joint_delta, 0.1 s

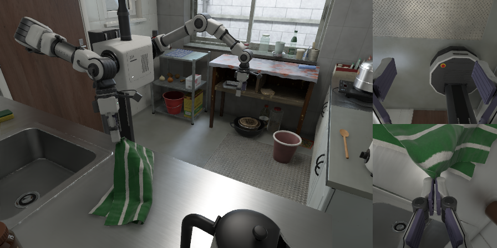R joints 167 56 95 -70 -60 -31, 513 -601 162, 25 -17 -95, 61 -74 29, 1. L joints 123 0 68 0 -55 0, 680 247 46, 0 0 -100, 0 -100 0, 96. Torso joints 643. Camera 1020 -1051 582, -41 76 -50, 88 48 1

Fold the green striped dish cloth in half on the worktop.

R503502512490504510499
